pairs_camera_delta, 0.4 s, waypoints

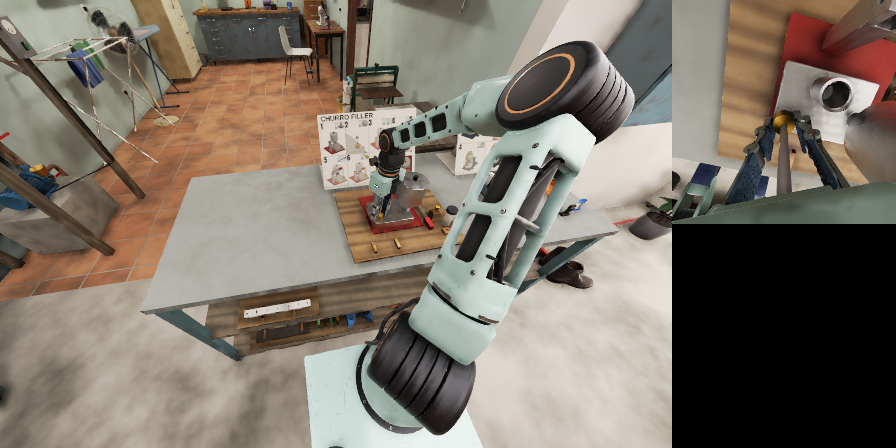R 154 -38 798, 0 65 76, 76 -50 42, 31. Base. Camera 656, 0 -66 -75

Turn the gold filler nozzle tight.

position x=+0 y=-1 z=-1 rotation rx=+0.0 ry=+10.2 rz=+11.7 grip=+10 | base forward=+0 left=+0 turn_left=+0.0
